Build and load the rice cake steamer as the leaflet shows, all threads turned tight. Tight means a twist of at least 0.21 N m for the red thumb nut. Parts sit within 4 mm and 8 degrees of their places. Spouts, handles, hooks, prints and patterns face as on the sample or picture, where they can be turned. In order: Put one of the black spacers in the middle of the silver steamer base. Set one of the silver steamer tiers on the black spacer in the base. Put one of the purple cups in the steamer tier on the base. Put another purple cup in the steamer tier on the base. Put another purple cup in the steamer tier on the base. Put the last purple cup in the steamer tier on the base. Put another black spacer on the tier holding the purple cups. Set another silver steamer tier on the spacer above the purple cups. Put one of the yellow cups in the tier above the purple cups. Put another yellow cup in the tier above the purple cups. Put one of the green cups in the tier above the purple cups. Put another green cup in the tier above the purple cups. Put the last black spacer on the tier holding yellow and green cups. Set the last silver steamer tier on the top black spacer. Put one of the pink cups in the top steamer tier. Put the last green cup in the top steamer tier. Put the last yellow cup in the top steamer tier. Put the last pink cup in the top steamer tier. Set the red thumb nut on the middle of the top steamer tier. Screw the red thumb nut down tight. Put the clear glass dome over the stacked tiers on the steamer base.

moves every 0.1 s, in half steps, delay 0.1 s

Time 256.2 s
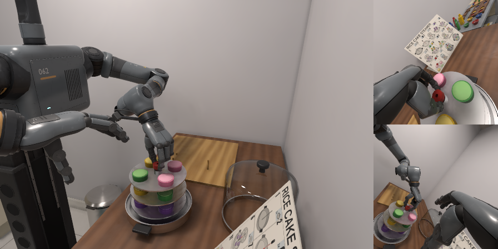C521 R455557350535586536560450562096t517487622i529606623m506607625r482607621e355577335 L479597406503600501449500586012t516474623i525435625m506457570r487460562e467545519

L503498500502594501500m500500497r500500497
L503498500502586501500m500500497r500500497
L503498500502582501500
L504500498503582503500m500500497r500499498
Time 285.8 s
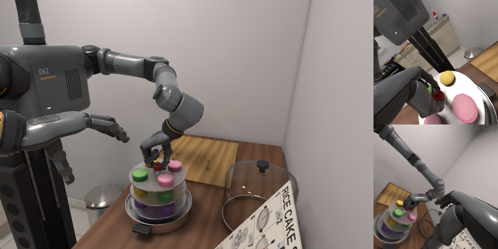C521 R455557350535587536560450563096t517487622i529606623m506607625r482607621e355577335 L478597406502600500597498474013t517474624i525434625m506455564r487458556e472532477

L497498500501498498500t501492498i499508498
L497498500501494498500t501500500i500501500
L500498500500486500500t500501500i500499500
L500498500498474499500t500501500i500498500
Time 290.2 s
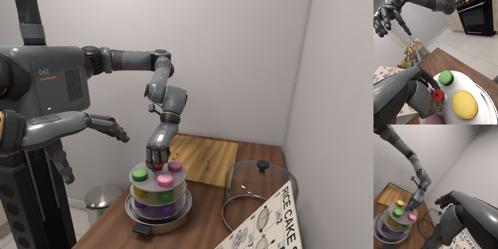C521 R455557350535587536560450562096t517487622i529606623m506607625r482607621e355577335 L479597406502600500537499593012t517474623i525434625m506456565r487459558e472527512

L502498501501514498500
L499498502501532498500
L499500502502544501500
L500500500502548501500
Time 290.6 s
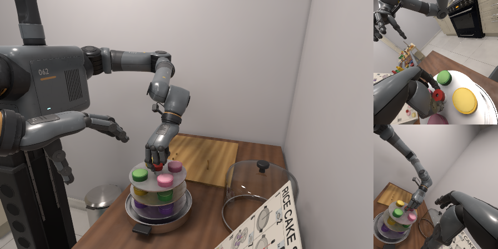C521 R455557350535586536560450562096t517487622i529606623m506607625r482607621e355577335 L479597406503600500551498586013t517473623i525434625m506455563r487458557e472528511

L499500502502548501500
L499498502503548500500
L499498502501536498500
L499500502500516500500
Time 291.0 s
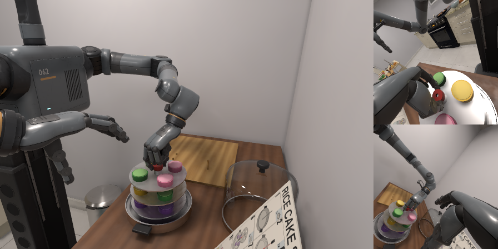C521 R455557350535587536560450562096t517487622i529606623m506607625r482607621e355577335 L479597406502600500577498564013t518473623i525434625m506455563r487458557e473533503

hold
hold
L499500502501504498500
L499498502501518498500
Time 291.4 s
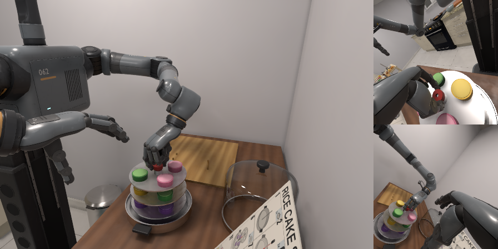C521 R455557350535587536560450562096t517487622i529606623m506607625r482607621e355577335 L479597406502600500579499561013t518473623i525434625m506455563r487458557e473533501

L499498502503530500500t499481494r500499499e502498470
L500500500502522501500
hold
hold
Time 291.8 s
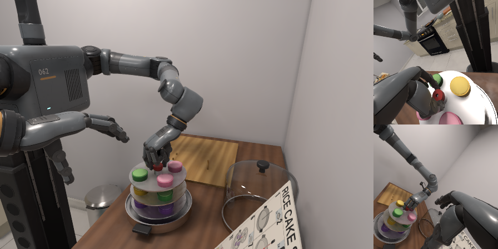C521 R455557350535586536560450562096t517487622i529606623m506607625r482607621e355577335 L479597406502600500587498549013t519474623i525434625m506455563r486457556e474533497

R522498511499504502500t500502501i500498501m500497500r500497500 Lt498486496i499515495
R547498520496508505500t500508502i499492501m500492500r501492500 Lt499495499i499505499
R573498529493512508500t500511501i499489501m500488500r501488500 L502502501t500501500i500499500
R590498537491514508500t500511501i499488500m500488500r501489500 Lt500501500i500499500
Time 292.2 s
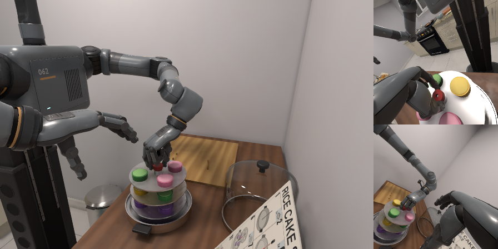C521 R464557354533589532565454560087t517495624i528597625m506599625r483598621e360574331 L479597406502600500587498549015t519475623i525433625m506455563r486457556e474534497

R600498540491516508500t500512500i499489500m500488500r501488500 L502500501t500501500i500499500
R602496542492518509500t500502500i500499500m500499500r501494500 L502496501t500502500i500498500
R602496542492518509500t500509500i500496500m500498500r501494500 L500482500t500504500i501496500m500500502r500501502
R602496542492518509500t500502500i500498500m500497500r500498500 L499466502t499504500i500496500m500501505r500501505
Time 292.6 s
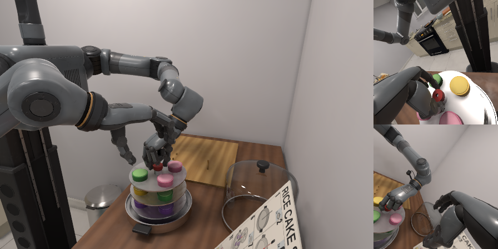C521 R483557361530592523574462555071t517503624i528590625m506591625r484588621e373567326 L479597406502600501587498549018t519477623i526430625m506455563r486457556e474533497

R602496542492518509500t500504500i500496500m500495500r500498500 L498442509500496500500m500500506r500501505
R601496543492518509500i500499500m500499500r500499500 L500426518497490503500t498501500i500499500m500500506r500501505e499464534
R602498544492518509500t500513500i499493500m500497500 L504434535495482506500m500500506r500501505e495466554
R602498544492518509500t500501500i500498500m500498500 L505452549494474510500m500501505r500501505
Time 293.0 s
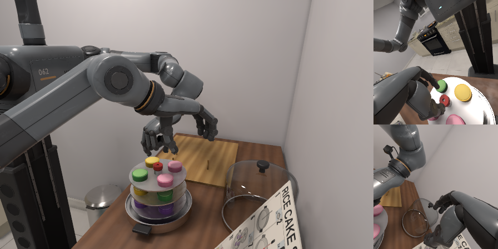C521 R508557369524596513585473546059t517510624i527585625m506587625r484586621e401558327 L479582410500600499583501555022t517480623i526427625m506456572r487459563e473526505

R602496544494518510500t500505500i500496500m500496500 L505468558492468512500
R602496544494516510500t500495500i500502500m500499500 L504476562491468511500
R603498543494516510500 L504480562489468509500
R602498542495518509500m500501500 L504480562489468509500
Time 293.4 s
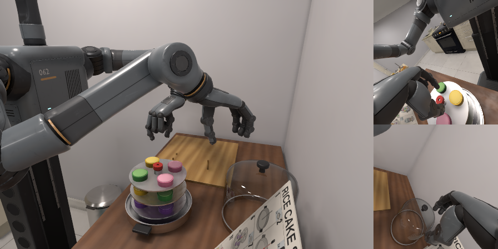C521 R531556378516598507592483536057t517510624i527584625m506584625r484586621e424551339 L480576422494599491567511574022t517480623i526427625m506456574r487460567e468525524

R602498542495518509500 L505478561491468508500e457480576
R600502540495518512500 L503478561491468508500
R592520538496516510500 L503478561488468508500
R579542535496514507500 L503480561488468508500
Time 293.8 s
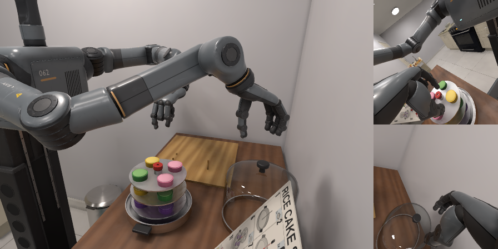C521 R552558386508600503597492524059t517509624i527585625m506585625r484586621e441539360 L481571436491598481546521586022t517480623i526427625m506456574r487460567e456521541

R550568522496510505500 L503480561489468506500
R523586510 L503480561488468505500
R506580500 L501480557487468502500
R500558497 L502478555487468502500
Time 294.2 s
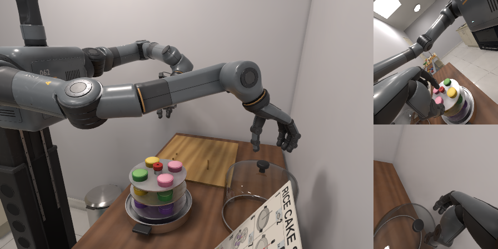C521 R559572389505600501598495520059t517509624i527585625m506585625r484586621e445538371 L482567447493595471525530592022t517480623i526427625m506456574r487460567e444517552

R500530500 L502478558487468502500
L501482559487470502500
L500488543490480502500
R500500500 L501492523496490502500
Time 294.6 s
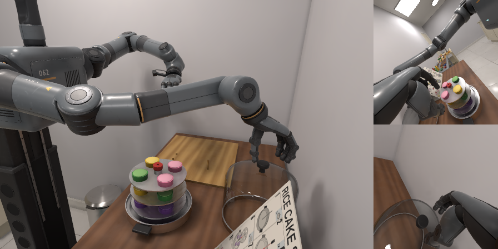C521 R559578389506600501598494520059t517509624i527585625m506585625r484586621e445542372 L483563460501592460502540592022t517480623i526427625m506456574r487460567e424506560

L501494511499494502500
R501502496 L502496510497494500500
L499496513497492500500
L500496516497492500500
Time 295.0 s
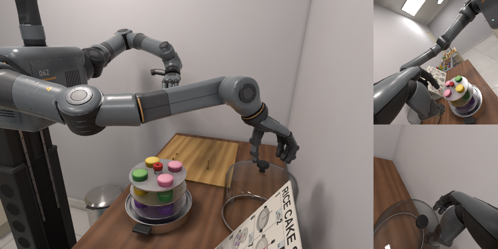C521 R559578388506600501598494519059t517509624i527585625m506585625r484586621e444542371 L483562463502591458497542591022t517480623i526427625m506456574r487460567e420504560

L501496517498492499500
L501494517497492500500
L500492518494490500500
L501486533490480499500
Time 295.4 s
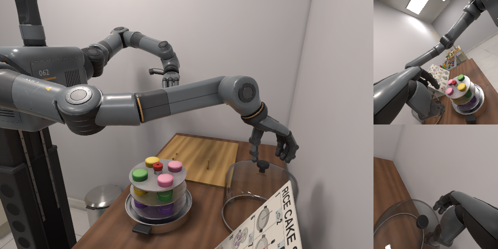C521 R559578389506600501598494520059t517509624i527585625m506585625r484586621e444542371 L484561466505590457491543590022t517480623i526427625m506456574r487460567e417503561

L499484547489474498500
L496484541491478498500
L497490527496486499500
L501496511497494500500
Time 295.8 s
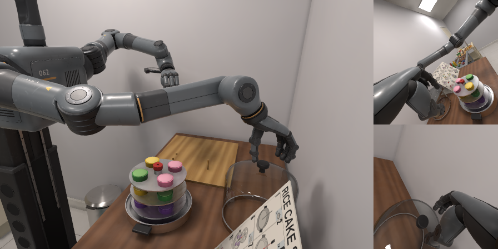C521 R559577389506600501598494520059t517509624i527585625m506585625r484586621e445542372 L484557475514587452477550584022t517480623i526427625m506456574r487460567e402505563

hold
hold
hold
R495512512t500503500i500496500m500495500r500496500
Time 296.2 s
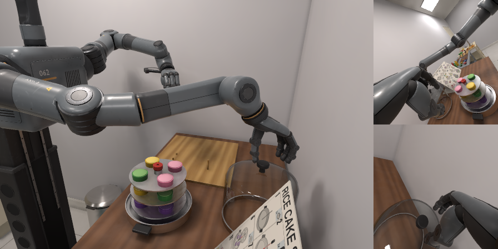C521 R559578389506600501598494520059t517509624i527585625m506585625r484586621e445542371 L484557475514587452477550583022t517480623i526427625m506456574r487460567e402506564

R491526522r500495500
R494538522t500503500i500495500m500495500r500495500 L500500500
R498544514t500503500
R498538506
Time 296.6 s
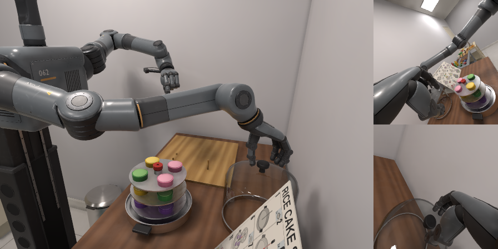C521 R558584392506600501598494520052t517512624i527580625m506580625r484580621e444545372 L484557475514587452477550583022t517480623i526427625m506456574r487460567e402506564

R499524502t500510498i500494499m500496499
R500510500t500500499i500499500m500499500
Rt500499500i500501500m500501500
hold
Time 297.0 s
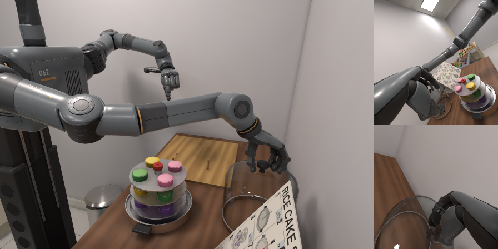C521 R558589393506600501598494519046t517516623i526577625m506578624r484580621e443548373 L484557475514587452477550583022t517480623i526427625m506456574r487460567e402506564

R500500500
Ri500501500
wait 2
R497500500t500505500i500495500m500495500r500495500
R496498502
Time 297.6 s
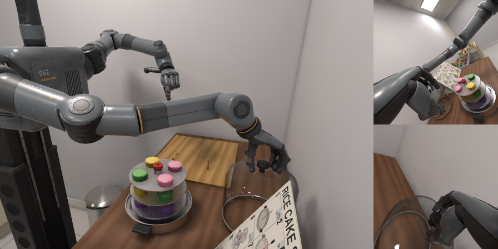C521 R558589393506600501598494520046t517516624i526578625m506578624r485579621e443548373 L484557475514587452477550583022t517480623i526427625m506456574r487460567e402506564

Rt500505500i500495500m500495500r500495500
R498500499t500504500i500495500m500495500r500495500
Rt500504500i500495500m500495500r500495500
Rt500504500i500495500m500495500r500495500
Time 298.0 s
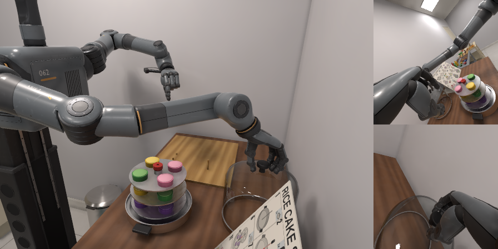C521 R558589393506600501598494519033t517521624i526571625m506571624r485572621e443548372 L484557475514587452477550583022t517480623i526427625m506456574r487460567e402506564

Rt500504500i500495500m500495500r500494500
Rt500504500i500501500m500495500r500495500
Rt500505500i500501500m500495500r500494500
Rt500505500m500495500r500494500
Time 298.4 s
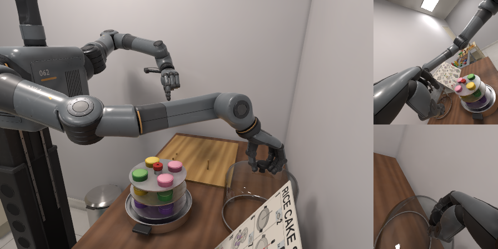C521 R558589393506600501598494519025t517526624i526570625m506566625r486565621e443548372 L484557475514587452477550583022t517480623i526427625m506456574r487460567e402506564

Rt500505500m500499500r501494500
Rt500504499i500496499m500498499r500498500
Rt501513496i499491498m500495498
Rt502522492i499486496m500492496
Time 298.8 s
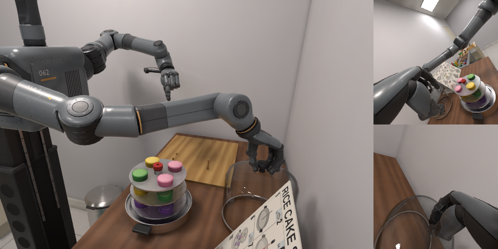C521 R558589393505600501598494519022t517529624i526569625m506565625r486560621e443548372 L484557475514587452477550583022t517480623i526427625m506456574r487460567e402506564

Rt501517494i499490497m500493497
Rt501515495i499490498m500494498r500499500
hold
hold
Rt502515495i499489497
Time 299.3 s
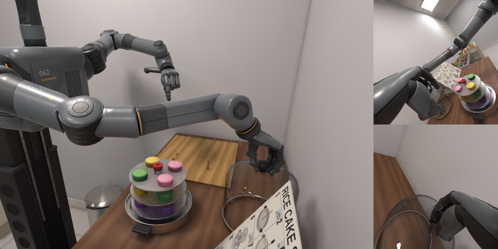C521 R558590393505600501598495519016t517532622i525568624m506562624r486560621e443548372 L484557475514587452477550583022t517480623i526427625m506456574r487460567e402506564

Rt502515496
Rt502513496
hold
hold
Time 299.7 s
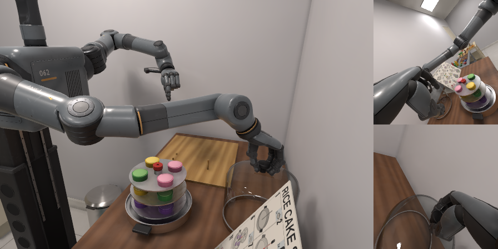C521 R558590393505600501598495519016t517532622i525567624m506562624r486560621e443548372 L484557475514587452477550583022t517480623i526427625m506456574r487460567e402506564

hold
R497492500
R496488502
hold
hold
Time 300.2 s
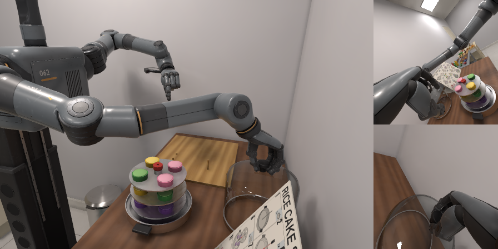C521 R558589393505600501598495519016t517532622i525567624m506562624r486560621e443548372 L484557475514587452477550583022t517480623i526427625m506456574r487460567e402506564

hold
R497474500
R497452500
R494426500t503516495i499489497m500495498e503470484
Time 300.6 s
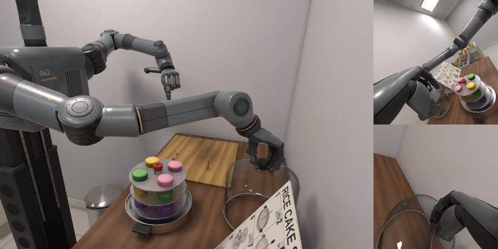C521 R558585393505600501598495520016t517532622i525567624m506562624r486560621e443547371 L484557475514587452477550583022t517480623i526427625m506456574r487460567e402506564

R489406501t503519494i499487497m500494498
R486394501t504521493i499486496m500493497
R483394501
R482392503
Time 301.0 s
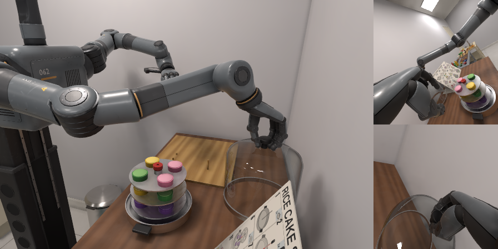C521 R555564393506600501598494520015t517533622i525567624m506562624r486560621e444540367 L484557475514587452477550583022t517480623i526427625m506456574r487460567e402505564

R479394503t503520493
R466402505500498500500
R449410506502496501500
R430430507502494501500e481498454
